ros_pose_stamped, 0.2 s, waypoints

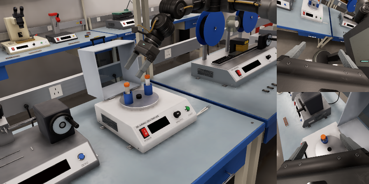R 443 -711 239, 66 -19 -73, -28 -96 0, 110. L 416 43 412, -26 -73 -63, -97 19 18, 110. Camera 971 3 545, -55 -72 -41, -77 64 -9
right_pose: {position: {x: 0.4427, y: -0.7113, z: 0.2386}, orientation: {x: 0.921, y: -0.129, z: 0.363, w: 0.053}}
right_gripper: {position: 0.1096}
left_pose: {position: {x: 0.4159, y: 0.0428, z: 0.4120}, orientation: {x: 0.604, y: -0.672, z: 0.205, w: 0.376}}
left_gripper: {position: 0.1100}

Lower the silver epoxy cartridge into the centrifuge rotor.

right_pose: {position: {x: 0.4091, y: -0.7018, z: 0.2711}, orientation: {x: 0.922, y: -0.129, z: 0.361, w: 0.052}}
left_pose: {position: {x: 0.4159, y: 0.0426, z: 0.4124}, orientation: {x: 0.604, y: -0.672, z: 0.205, w: 0.376}}
